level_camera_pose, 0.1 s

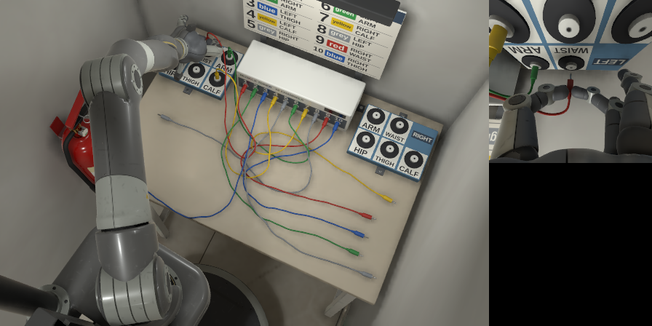R -157 1392 942, 35 70 62, -87 0 50, 4, tips 0 -15 159, 30 94 177, 0 12 162, -30 94 177. Base. Camera 1470, -3 93 36, 100 3 0
R461848485535570562413500550004t500500500i500500500m500500500r500500500 B500500500

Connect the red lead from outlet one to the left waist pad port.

R461849485537569562413502549000t500508495m500486492
